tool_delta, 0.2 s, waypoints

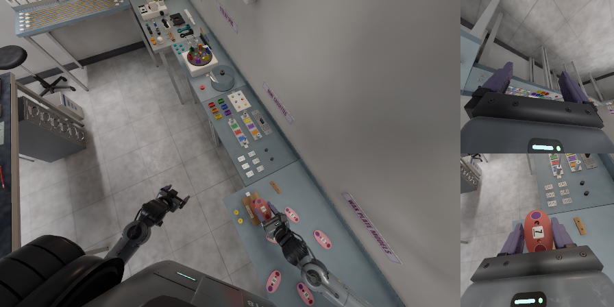R 151 773 32, -36 62 70, 89 0 45, 55. L -254 800 103, 9 90 43, -86 -15 48, 94. Base. Camera 984, 0 93 36, 100 0 0

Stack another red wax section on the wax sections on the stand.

R504500510500500500490 L500499500500500500500 B500500500
